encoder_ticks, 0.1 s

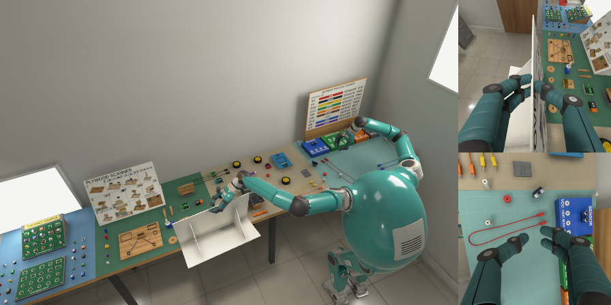R joints 93 59 -37 115 87 -96 73, 499 -98 997, 25 30 -92, 97 -4 25, 18, tips 0 -18 145, 12 17 146, -12 17 147. L joints 81 139 -71 88 -108 70 -14, 250 844 1118, -2 78 -62, 100 4 1, 0, tips 0 6 144, 12 -10 145, -12 -5 146. Torso joints 397. Base. Camera -693 980 2305, 73 -20 -66, -33 -94 -8
3112,2718,1630,3351,3034,956,2884,18,0,-18,145,12,17,146,-12,17,147,2966,3628,1245,3045,820,2840,1890,0,0,6,144,12,-10,145,-12,-5,146,397,0,0,2048

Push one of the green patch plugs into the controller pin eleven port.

3111,2718,1631,3351,3035,957,2883,18,0,-18,145,12,17,147,-12,18,147,2966,3628,1239,3051,818,2835,1898,0,0,-20,128,12,8,136,-12,25,125,397,0,0,2048
